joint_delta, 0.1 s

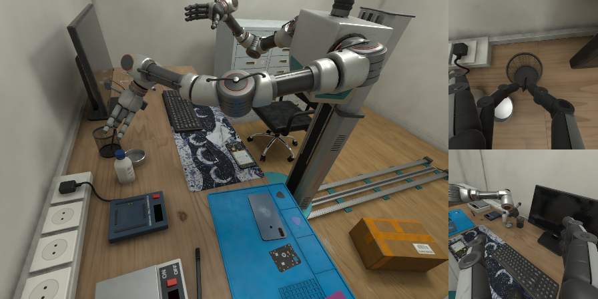R joints 32 54 -4 113 -82 58 -123, 552 -244 1175, 59 77 -24, 81 -56 18, 126, tips 0 -75 145, 23 74 147, 0 74 147, -23 74 147. L joints 74 13 -65 46 -146 70 -49, 839 187 879, 57 22 -79, 19 -97 -13, 14, tips 0 17 145, 23 -98 133, 0 -14 146, -23 -98 133. Torso joints 659. Base. Camera 509 863 1333, -9 -77 -63, -99 5 9

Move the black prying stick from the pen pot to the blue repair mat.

L500500500500500500500492t500497500i500496496m500504500r500496496 B500500500
